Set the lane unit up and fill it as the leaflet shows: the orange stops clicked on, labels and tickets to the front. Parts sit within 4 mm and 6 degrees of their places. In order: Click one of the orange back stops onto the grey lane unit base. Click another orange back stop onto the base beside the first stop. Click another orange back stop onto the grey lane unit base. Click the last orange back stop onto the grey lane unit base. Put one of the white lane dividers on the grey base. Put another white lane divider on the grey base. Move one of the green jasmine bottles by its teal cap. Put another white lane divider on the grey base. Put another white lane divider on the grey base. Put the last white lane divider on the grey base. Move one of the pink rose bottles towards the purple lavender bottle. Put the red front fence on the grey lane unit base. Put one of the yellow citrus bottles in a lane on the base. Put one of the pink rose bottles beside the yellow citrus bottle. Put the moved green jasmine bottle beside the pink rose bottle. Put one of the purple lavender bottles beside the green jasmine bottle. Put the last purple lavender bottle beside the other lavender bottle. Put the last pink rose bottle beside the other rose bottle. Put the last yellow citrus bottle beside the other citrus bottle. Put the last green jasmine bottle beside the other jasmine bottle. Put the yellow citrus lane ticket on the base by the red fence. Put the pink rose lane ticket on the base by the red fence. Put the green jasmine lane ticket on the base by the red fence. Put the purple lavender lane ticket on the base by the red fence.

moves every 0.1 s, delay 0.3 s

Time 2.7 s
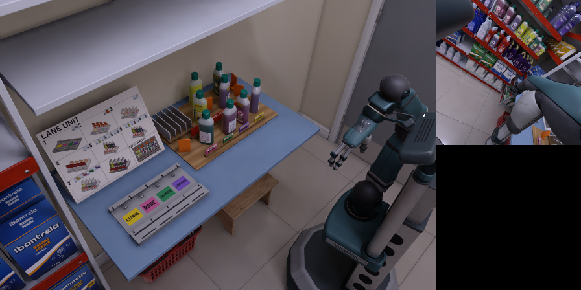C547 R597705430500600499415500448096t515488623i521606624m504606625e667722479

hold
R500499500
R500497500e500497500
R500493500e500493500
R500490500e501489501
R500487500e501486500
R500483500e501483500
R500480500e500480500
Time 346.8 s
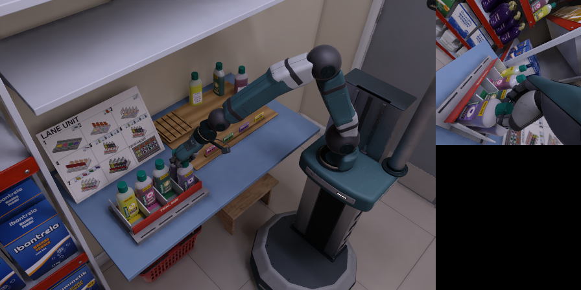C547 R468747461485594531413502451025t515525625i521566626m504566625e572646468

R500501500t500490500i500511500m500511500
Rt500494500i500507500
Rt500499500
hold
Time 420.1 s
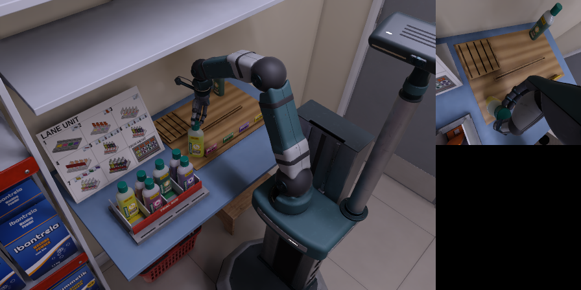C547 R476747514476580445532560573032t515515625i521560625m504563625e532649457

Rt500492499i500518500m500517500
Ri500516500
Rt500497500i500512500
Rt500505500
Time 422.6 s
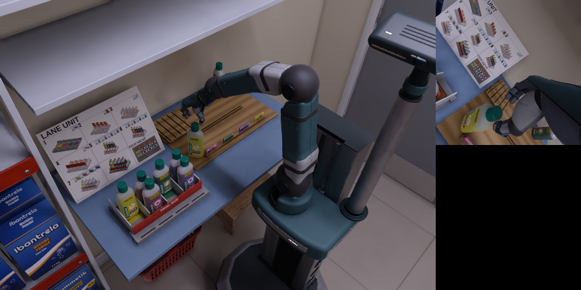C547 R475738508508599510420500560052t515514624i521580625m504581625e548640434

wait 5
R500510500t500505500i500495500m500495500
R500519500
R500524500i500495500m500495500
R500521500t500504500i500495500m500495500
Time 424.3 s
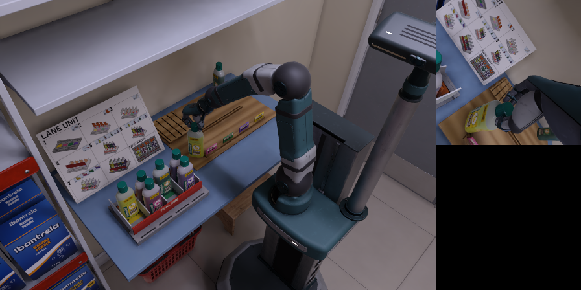C547 R475747508508599510420500560032t515522624i521569625m504568625e544641439

Rt500506499i500496499m500498499
Rt501513497i499493498m500497498
Rt501518496i499490497m500495498
R500499500t501516496
R500490500t501514496m500494498
R499479500t501511497i500492498
R492473502t501512497i500491498
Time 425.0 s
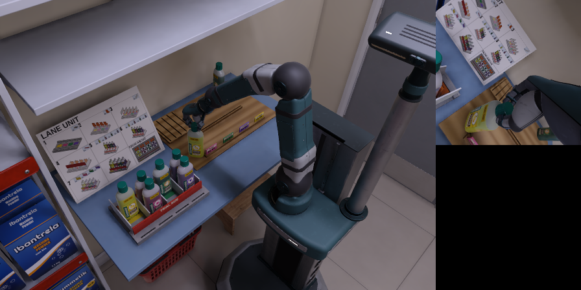C547 R475747508508599510420501560025t515525624i521566625m504565625e544641439

R485473503500498501500t501514497m501494498
R478479505500497500500t501516496i500490497
R477485505500497500500t501517496i499489497m501494498
R485492503
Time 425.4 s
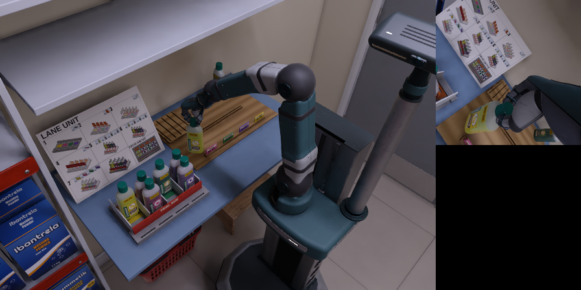C547 R473740509507599510420500559025t515525624i521565625m504565625e546640436

R494496501
hold
hold
hold
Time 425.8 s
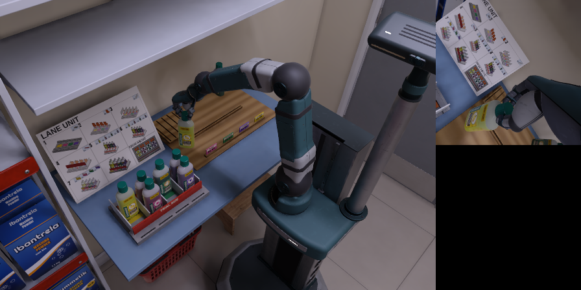C547 R465735511507599510418501557025t515525624i521565625m504565625e544641438

hold
hold
B496500500
B485500500
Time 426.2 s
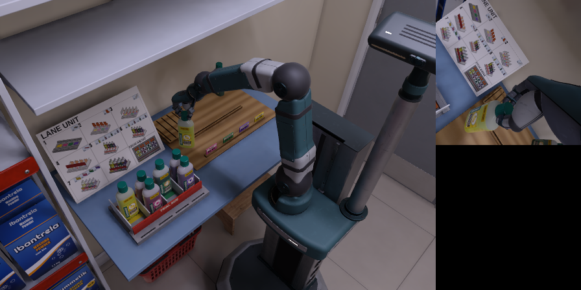C547 R465734511507599510418500557025t515525624i521565626m504565625e544641438

B468500500
B454500500
B445500500
B443500501
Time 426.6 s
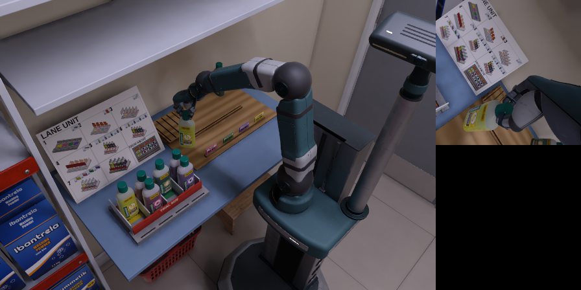C547 R467735512507599510418500557025t515525624i521565625m504565626e546641439

B447500501
B457500500
B472500500
B488500500
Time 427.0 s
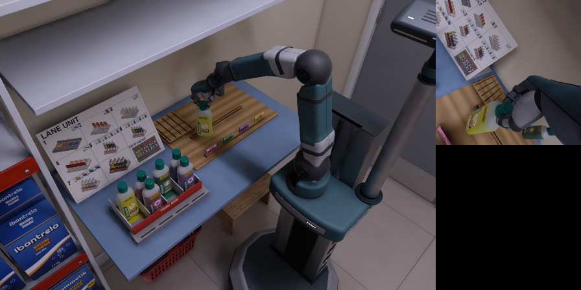C547 R484734528507599510418500557025t515525624i521565626m504565626e561641453

hold
hold
hold
hold
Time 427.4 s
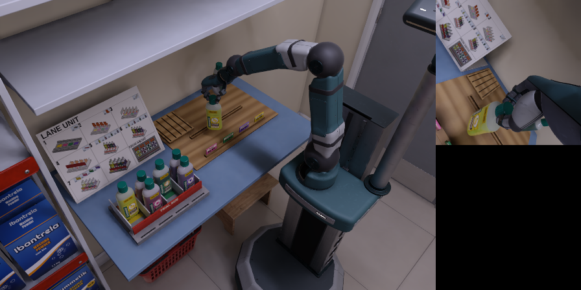C547 R492734535507599510418500557025t515525624i521565626m504565625e570641462

hold
hold
hold
R499490493500499500500
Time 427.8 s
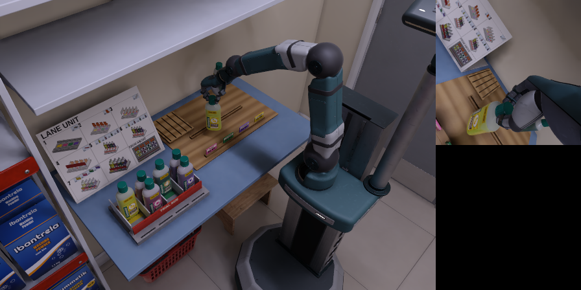C547 R492734535507599510418500557025t515525624i521565626m504565626e570641462

R498481484500497500500
R495472471500494500500
R492468461500492500500
R489466454500490500500
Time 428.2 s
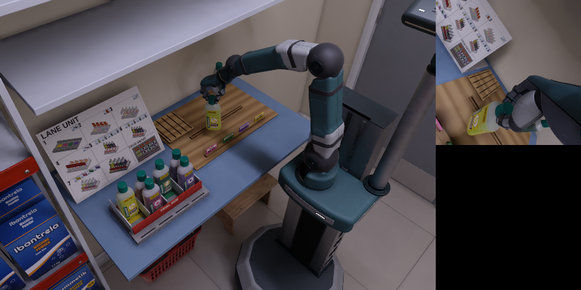C547 R491732533507599510417500556025t515525624i521565626m504565625e571641461

R486466450499489500500
R483467447499488500500
R480469446499487500500
R477472446499486500500
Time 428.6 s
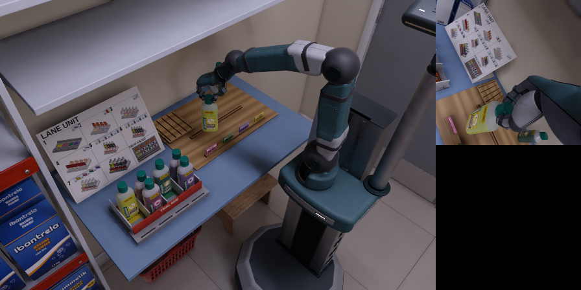C547 R488720517506599511411500545025t515525624i521565626m504565626e579639453

R475474446499486500500
R471476446499486501500
R468478446499486501500
R465482447499486500500
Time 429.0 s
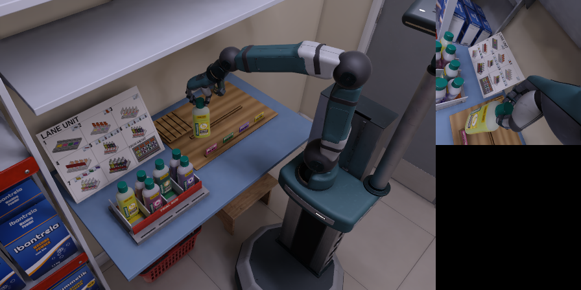C547 R480708497504599512404500528025t515525624i521565626m504565626e585639449

R463485447499487500500
R461487448499487501500
R460489448499488501500
R459492449499489501500
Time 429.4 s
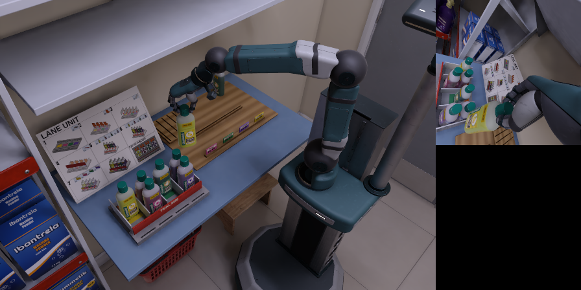C547 R467699476501599512400500509025t515525624i521565626m504565626e582639450

R459495449499489500500
R459497449499490500500
R459500449499490501500
R461505449499491501500
